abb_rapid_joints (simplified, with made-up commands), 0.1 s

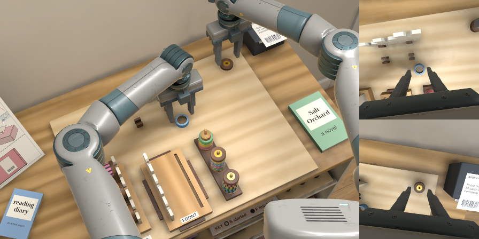R joints 86 26 -91 55 -91 86 -151, 781 -265 64, -1 0 -100, 0 -100 0, 56. L joints 88 7 -96 76 90 -84 69, 657 -42 65, 0 0 -100, 0 -100 0, 54. Torso joints 666. Base. Camera -10 209 1279, 47 -17 -87, -42 -90 -5
T_ROB_R: MoveAbsJ [86.2,26.1,-91.3,54.9,-90.9,85.8,-151.2], v10, fine, tool0;
T_ROB_R: g_MoveTo 55.6;
T_ROB_L: MoveAbsJ [88.3,6.8,-95.9,75.5,89.6,-83.7,69.0], v10, fine, tool0;
T_ROB_L: g_MoveTo 54.4;
Set_torso [665.6];
Set_base [0.0,0.0,0.0];

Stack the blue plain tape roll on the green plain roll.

T_ROB_R: MoveAbsJ [86.1,25.7,-91.3,54.1,-91.1,85.5,-151.5], v40, fine, tool0;
Set_base [0.0,-0.1,0.0];
